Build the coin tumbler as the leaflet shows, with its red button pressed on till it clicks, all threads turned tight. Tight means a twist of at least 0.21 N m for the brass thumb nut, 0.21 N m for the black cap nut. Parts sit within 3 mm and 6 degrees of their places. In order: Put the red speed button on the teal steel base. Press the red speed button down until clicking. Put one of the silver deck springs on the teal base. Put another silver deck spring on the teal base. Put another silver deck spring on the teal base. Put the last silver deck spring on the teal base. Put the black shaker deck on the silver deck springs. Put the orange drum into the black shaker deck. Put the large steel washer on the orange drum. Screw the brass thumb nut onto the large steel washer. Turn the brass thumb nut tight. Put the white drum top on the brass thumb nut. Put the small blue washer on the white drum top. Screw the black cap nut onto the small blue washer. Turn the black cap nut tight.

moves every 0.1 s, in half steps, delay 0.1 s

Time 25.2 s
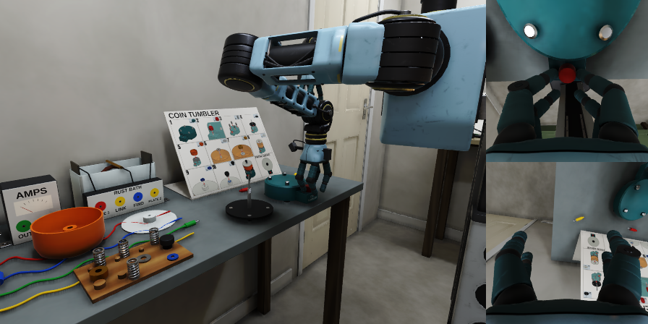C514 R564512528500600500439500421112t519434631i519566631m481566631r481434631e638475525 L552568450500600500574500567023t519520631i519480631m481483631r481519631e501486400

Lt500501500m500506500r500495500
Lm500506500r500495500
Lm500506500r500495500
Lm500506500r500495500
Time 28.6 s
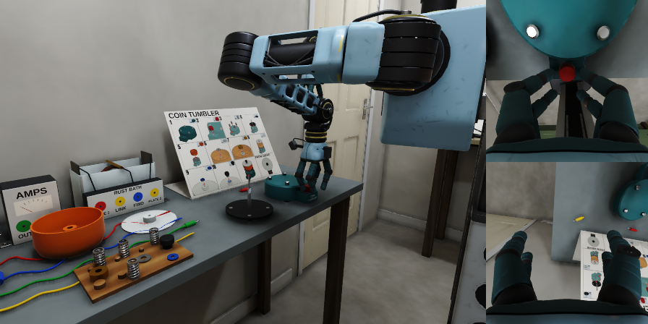C514 R564512528500600500439500421112t519434631i519566631m481566631r481434631e638475525 L551567450500600500574500567033t519524631i519476631m481476631r481524631e501485399

L463454465500482500500e473466449
L434472438500466500500e461470417
L410488418500456500500
L398498407500450500500
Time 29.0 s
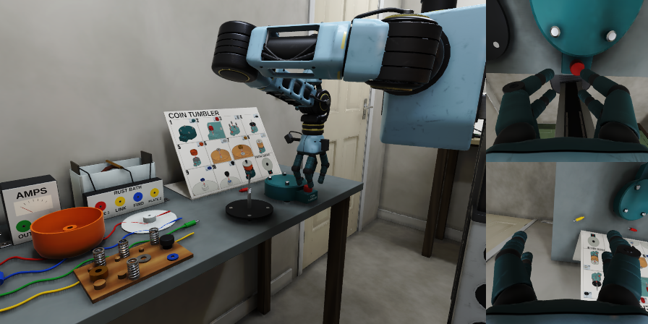C514 R564512529500600500439500421112t519434631i519566631m481566631r481434631e638474525 L545560445500600500566500575037t519526631i519474631m481474631r481526631e495480388

L395500404500448500500
L393500404498448500500
L395502402498448500500
L395502402498448502500
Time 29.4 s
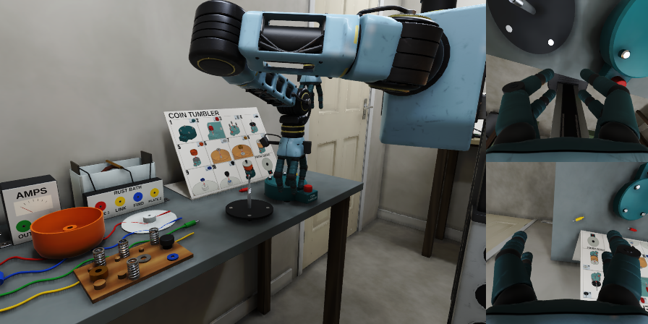C514 R563512528500600500439500421112t519434631i519566631m481566631r481434631e638474525 L528560429501600501542499591037t519527631i519474631m481474631r481526631e491479364

L393502402498448502500e516504356
L393502402498446502500
L393502404498448502500
L393502404498448502500
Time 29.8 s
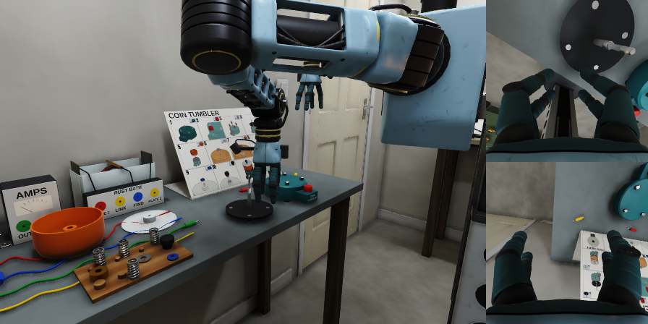C514 R563512528500600500439500421112t519434631i519566631m481566631r481434631e638474525 L511561414501600501514499599037t519527631i519474631m481474631r481526631e495481340

L393502404498448502500
L393502404500446502500
L393504402500446502500
L393502402498448502500
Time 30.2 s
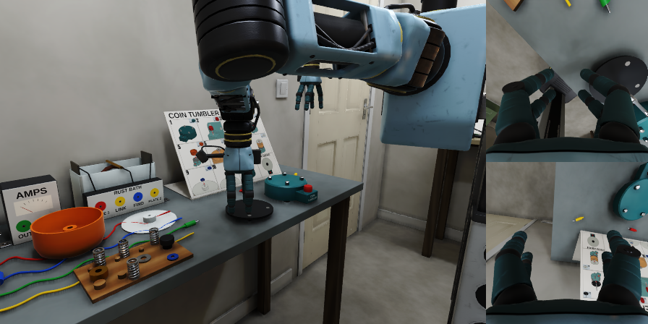C514 R563512528500600500439500421112t519434631i519566631m481566631r481434631e638474525 L493561399500600501484499599037t519527631i519474631m481474631r481526631e504485323

L393502402498448502500
L393502404498448500500
L393502404498448500500
L393502404498448502500
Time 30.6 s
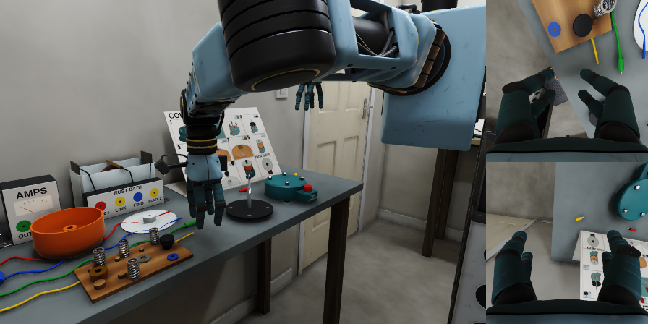C514 R563512528500600500439500421112t519434631i519566631m481566631r481434631e638474525 L476561383501600501457500590037t519527631i519474631m481474631r481526631e510487316

L395502404498448502500
L401504410500450502500
L424514429500462502500
L448524451498474502500
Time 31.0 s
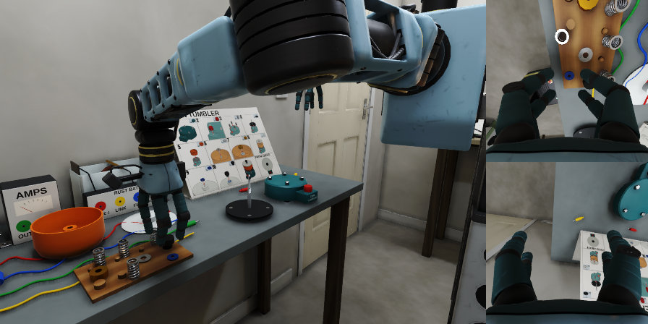C514 R563512528500600500439500421112t519434631i519566631m481566631r481434631e638474525 L459562368501600501433500574037t519527631i519474631m481474631r481526631e511488315

L473522473
hold
hold
hold
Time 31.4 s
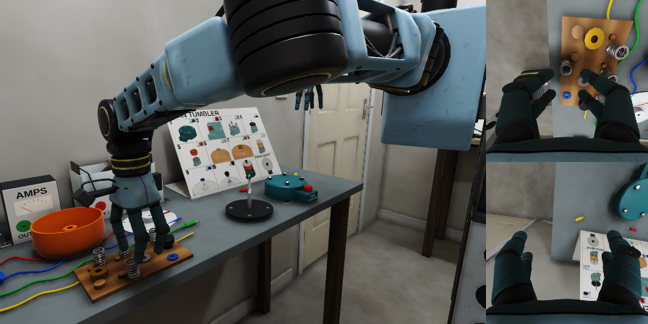C514 R563512528500600500439500421112t519434631i519566631m481566631r481434631e638474525 L454565363501600500427501569037t519527631i519474631m481474631r481526631e510488316

L502498500500500502500
hold
hold
hold
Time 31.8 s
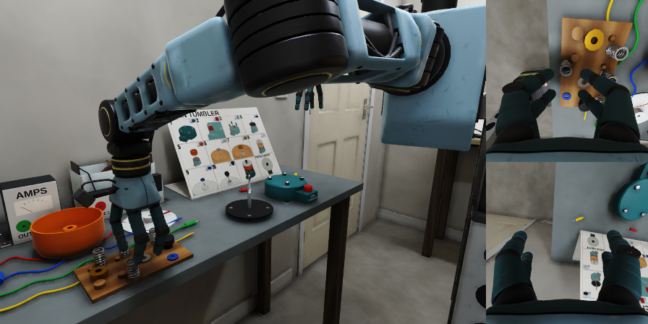C514 R563512528500600500439500421112t519434631i519566631m481566631r481434631e638474525 L454565364500600500427500568037t519527631i519474631m481474631r481526631e510488316

hold
hold
hold
L504498501
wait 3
L504514499t500494500i500506500m500507500r500494500
L504528499t500497500i500502500m500503499r500498500
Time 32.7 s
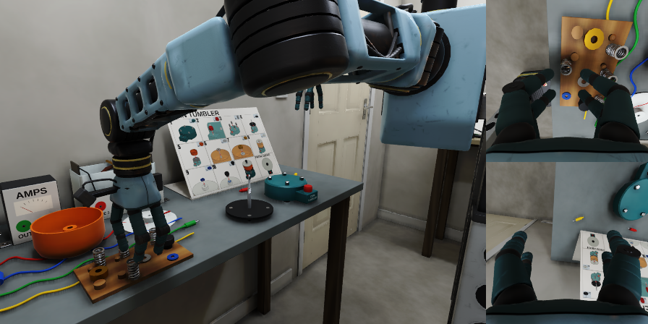C514 R563512528500600500439500421112t519434631i519566631m481566631r481434631e638474525 L455565364500600500427500568037t519526631i519474631m481474631r481526631e510488316

L504532499t500495499i500509498m500509498r500491498
L504528499t500495500i500505500m500506500r500495500
Lm500504500
Li500503501m500503501r500497501
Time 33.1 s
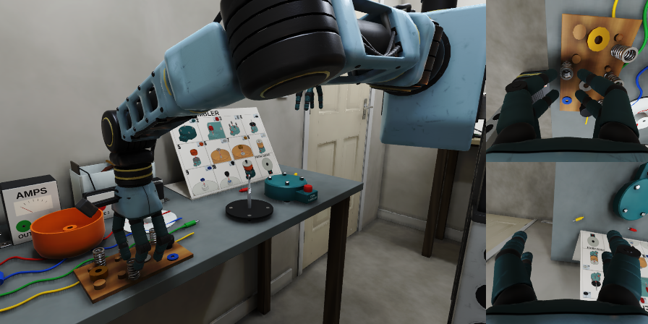C514 R563512528500600500439500421112t519434631i519566631m481566631r481434631e638474525 L455570364500600500427500568023t519520631i519481630m481482631r481519630e509488317

Lt500496500i500504500m500503500r500496500
L502500498t500497499i500505498m500506498r500494498
Lt500492497i500513495m500513495r500487495
Lt500498499i500503499m500503499r500497499
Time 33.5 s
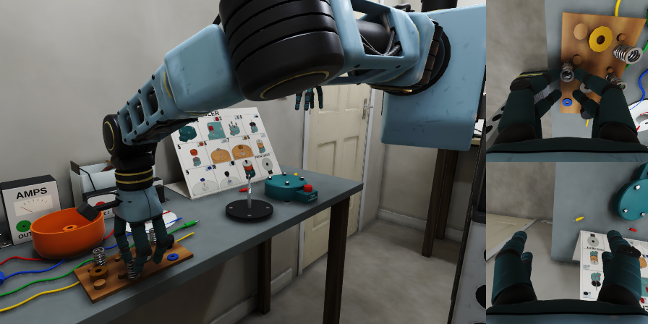C514 R563512528500600500439500421112t519434631i519566631m481566631r481434631e638474525 L455571364500600500427500568016t519517631i519484630m481486630r481515630e509488317

Lt500494499i500509498m500507498r500493498
Lt500490496i500516494m500510496r500490496
L502484500t500488495i500518492m500512494r500487494
L502460500t500488496i500518493m500510496r500490496
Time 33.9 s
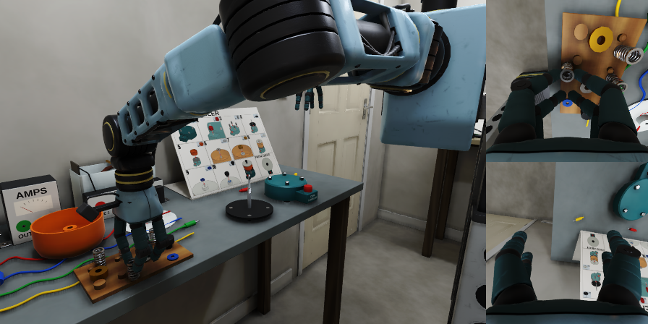C514 R563512528500600500439500421112t519434631i519566631m481566631r481434631e638474525 L455571363500600500427500568014t519515630i519485630m481494628r481507628e509488317

L507426506t500490497i500516494m500507497r500493497
L515396514t500491497i500515494
L528380529t500492497i500514495m500505498r500495498
L546380549t500494498i500511496m500502499r500498499
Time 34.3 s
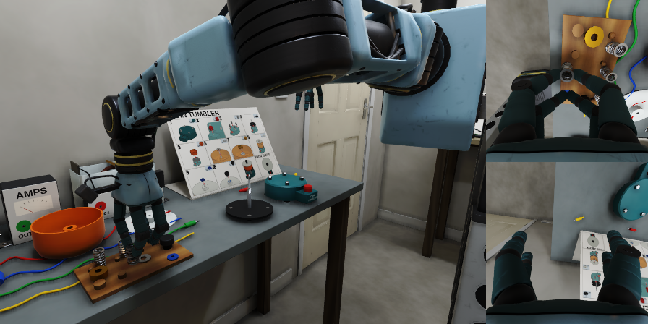C514 R563512528500600500439500421112t519434631i519566631m481566631r481434631e638474525 L456559365500600500427500568014t519515630i519485631m481494628r481506628e512487314

L564400570t500495499i500509497m500501500r500499500
L580426590t500496499i500508498m500499501r500501501
L590452602500500498500t500497499i500507498m500498501r500502501
L596474610i500505498m500497501r500503501
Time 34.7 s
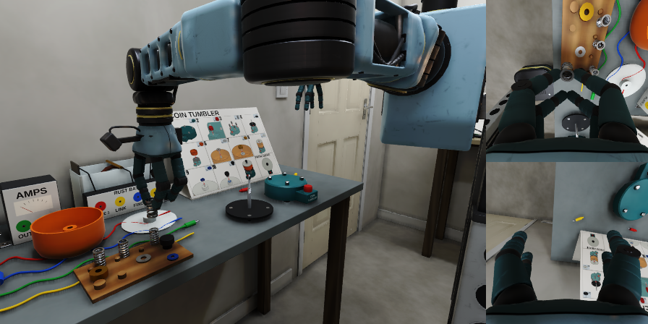C514 R563512528500600500439500421112t519434631i519566631m481566631r481434631e638474525 L466544377499600500427500568015t519515631i519485631m481493629r481508629e511486315

L599488613t500498499i500504498m500496501r500503501
L601496613i500503499m500496501r500504501e456474560
L603498614
L602500611t500496499i500507498m500502499r500498499
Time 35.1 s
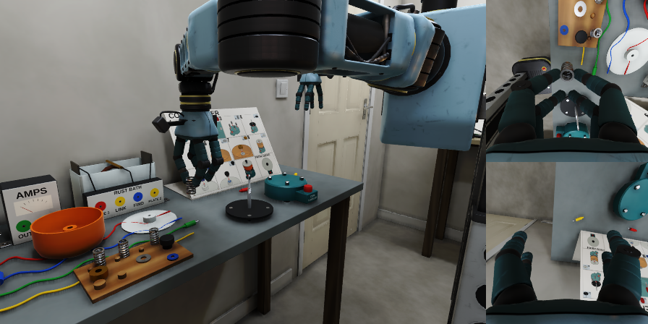C514 R563512528500600500439500421112t519434631i519566631m481566631r481434631e638474525 L481541395499600500427500568016t519516631i519484631m481489629r481511630e504482324

L604500612t500493498i500511496m500506498r500494498
L604500612t500492497i500513495m500508497r500492497
L603500614t500493498i500512496e456472619
L601500613t500495498i500510496m500502499r500498499e464470629
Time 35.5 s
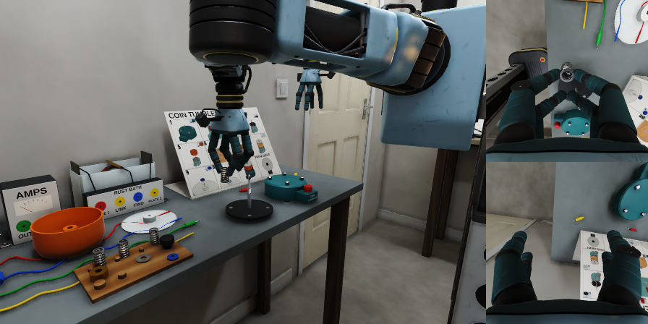C514 R563512528500600500439500421112t519434631i519566631m481566631r481434631e638474525 L497541413499600500427500568014t519515630i519485631m481493628r481507628e495478340

L601500613t500496499i500508497m500499500r500501500
L601500613t500497499i500506498m500498501r500502501
L603500614i500505498m500497501r500503501
L603500614t500497499
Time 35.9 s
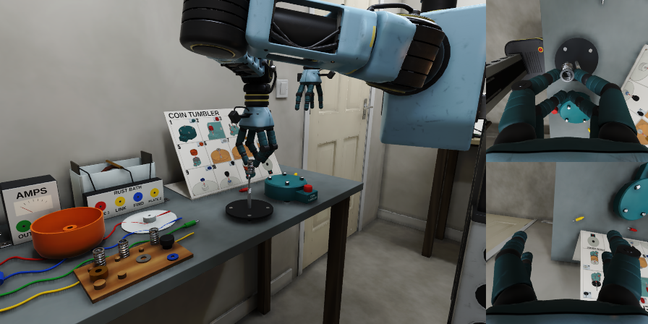C514 R563512528500600500439500421112t519434631i519566631m481566631r481434631e638474525 L512541432499600500427500568015t519516631i519485631m481492628r481508629e492474363

L604500612i500505499
L602500611i500506498m500500501r500500501
L597514606t500495499i500507498m500502500r500498500
L587538596i500508497m500502499r500498499
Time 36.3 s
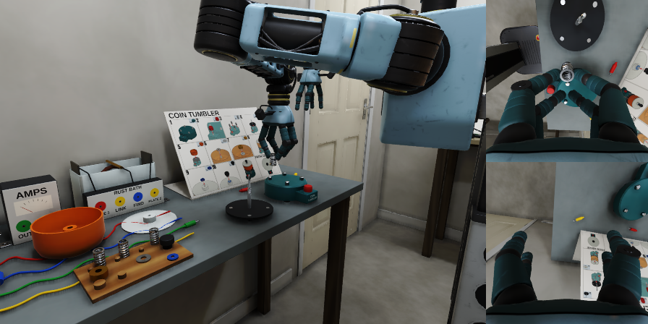C514 R563512528500600500439500421112t519434631i519566631m481566631r481434631e638474525 L528541451499600499427500568015t519516631i519484631m481491629r481510629e496474386

L568560573e542524596
L544570543t500497499i500506498m500499500r500501500e529528562
L522560519i500505499m500497501r500503501e515524532
Lt500498499i500504499e505520513
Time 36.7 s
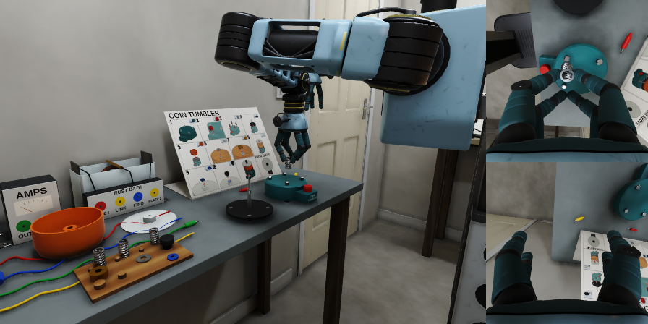C514 R564512529500600500439500421112t519434631i519566631m481566631r481434631e638475525 L538550463500600499427500568015t519516631i519484631m481492629r481509629e501478398

Li500503499m500497501r500503501
L500506498t500499500m500497501r500503501
L500502498t500498500m500498501r500502501
Lt500497499i500506498m500501500r500499500
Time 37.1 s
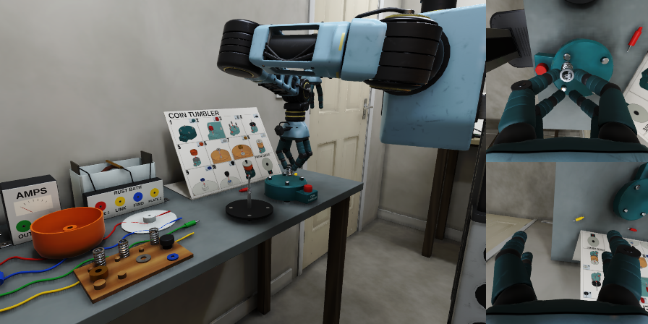C514 R564512528500600500439500421112t519434631i519566631m481566631r481434631e638474525 L538554463500600500427500568016t519516631i519484631m481489630r481512630e501479399

hold
Li500504499m500501500r500499500
Lt500498499m500499500r500501500
Li500503499
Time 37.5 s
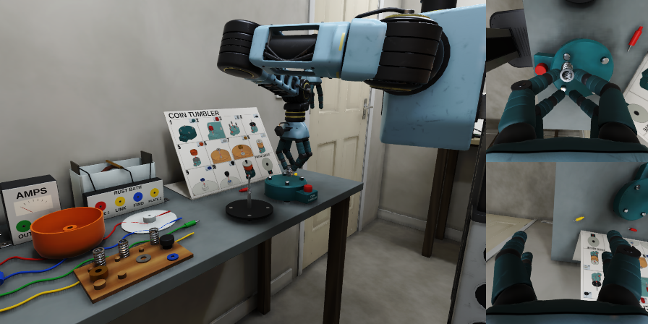C514 R564512528500600500439500421112t519434631i519566631m481566631r481434631e638474525 L538554463500600500427500568015t519516631i519484631m481490630r481511630e501479399

hold
Li500505499m500501500r500499500
Lt500495499i500508498m500504499r500496499
Li500509497m500505498r500495498
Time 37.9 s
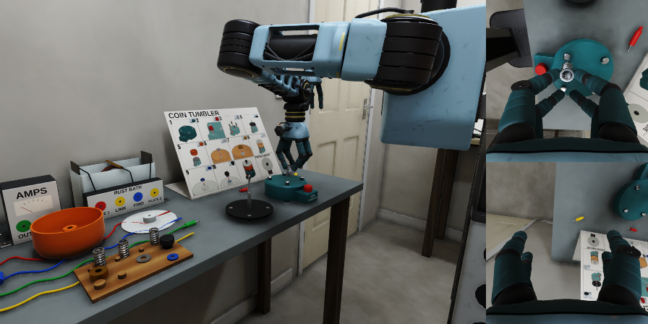C514 R564512528500600500439500421112t519434631i519566631m481566631r481434631e638474525 L538554463500600500427500568015t519516631i519484631m481489630r481511630e501479399

hold
L499500496t500496499i500506498m500501500r500499500
Lt500497499i500505498m500498501r500502501
Lt500498499i500504498m500497501r500503501
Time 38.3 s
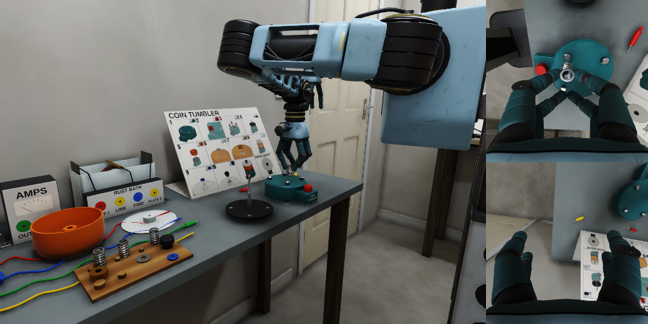C514 R564512528500600500439500421112t519434631i519566631m481566631r481434631e638474525 L538554463500600500427500568015t519516631i519485631m481492629r481509629e501479399

Li500503499m500496501r500504501
L501498496
Lt500498500i500502500
L499500496t500496499i500506498m500501500r500499500
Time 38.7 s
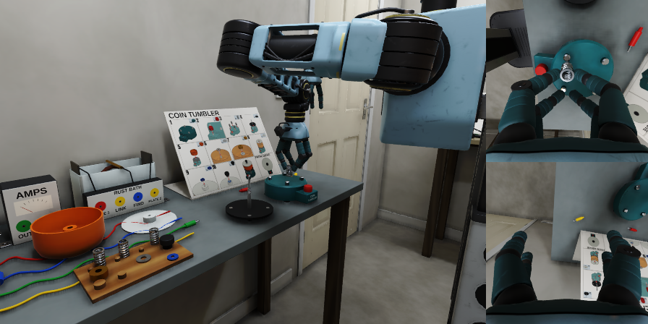C514 R564512528500600500439500421112t519434631i519566631m481566631r481434631e638474525 L538554463500600500427500568016t519516631i519484631m481489630r481512630e501479399

L494504488498500502500i500507497m500503499r500497499
L487510483497500503500i500507498
L489512483t500497499i500505498m500501500r500499500
L492512488t500498499i500504499m500498501r500502501
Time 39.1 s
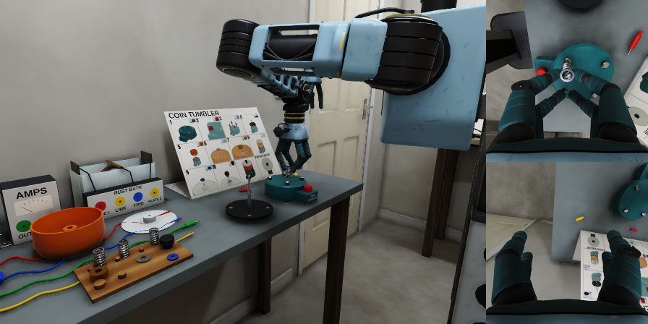C514 R564512528500600500439500421112t519434631i519566631m481566631r481434631e638474525 L537555461499600499427500568015t519516631i519484631m481491629r481510629e500480398

L497510493i500503499
L498508498m500497501r500503501
L500508498t500498500
L500510498
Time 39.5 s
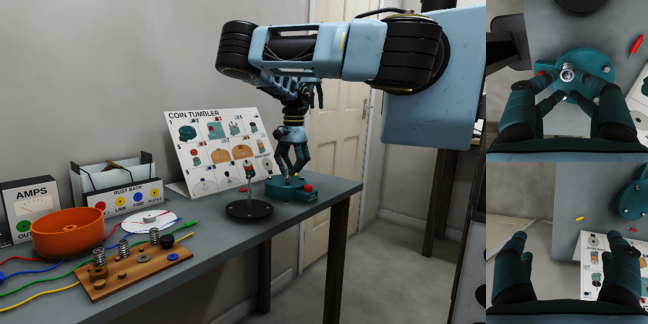C514 R564512528500600500439500421112t519434631i519566631m481566631r481434631e638474525 L536557461499600499427500568016t519516631i519484631m481488630r481512630e500480398

L500514498i500505499m500501500r500499500
L500516498t500497499i500504499m500501500r500499500
L501514496t500498499i500503499
L501508496m500499500r500501500
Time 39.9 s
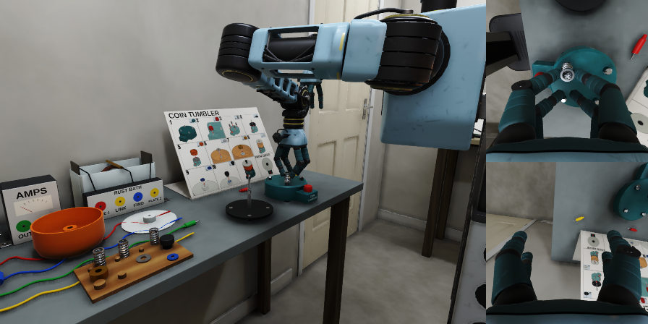C514 R564512528500600500439500421112t519434631i519566631m481566631r481434631e638474525 L536559461499600499427500568016t519516631i519484631m481489630r481512630e500482398

hold
Li500502499
Lr500501500
Li500503499
Lt500499500i500502500
Lt500501500i500501500
Lt500502500i500498500m500498500r500502500
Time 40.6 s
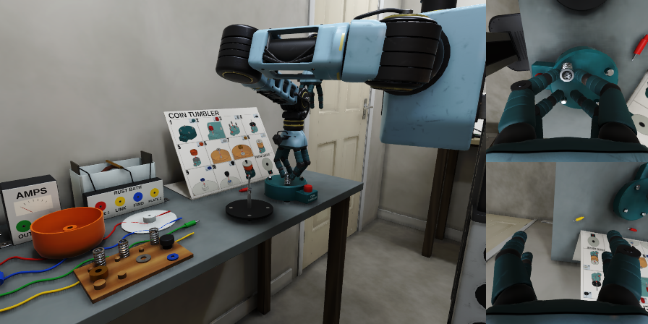C514 R564512528500600500439500421112t519434631i519566631m481566631r481434631e638474525 L537560461499600499427500568017t519516631i519483631m481488630r481513630e500482398

Lt500504500i500496500m500495500r500504500
Lt500508500i500492500m500490501r500509501
Lt500506500i500494500
Lr500507501
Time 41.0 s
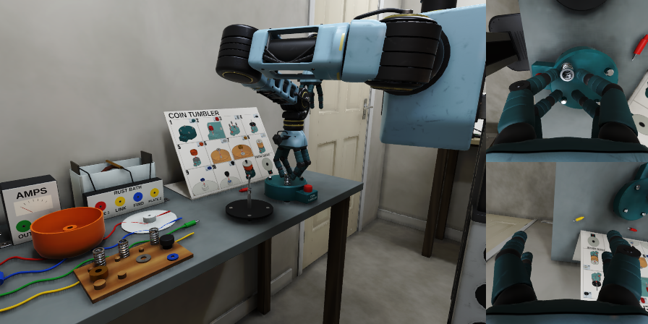C514 R564512528500600500439500421112t519434631i519566631m481566631r481434631e638474525 L537560461499600499427500568027t519522631i519479631m481482631r481518631e500482398

Lm500496500r500504500
hold
hold
hold
L498474498t500503500i500497500m500497500r500503500
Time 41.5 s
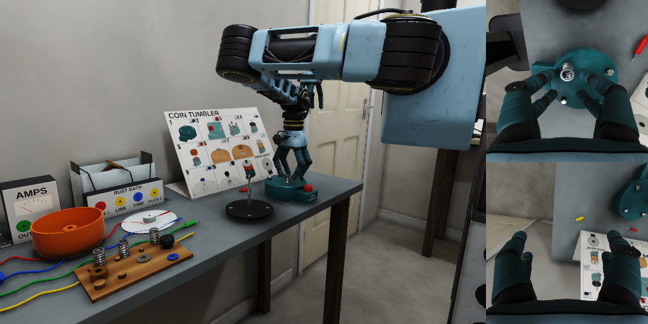C514 R564512528500600500439500421112t519434631i519566631m481566631r481434631e638474525 L537560461499600499427500568032t519524631i519476631m481477631r481523631e500482398

L497448495500498500500m500497500
L483416484500492500500r500503500
L466402470500484500500
L440412449500474500500
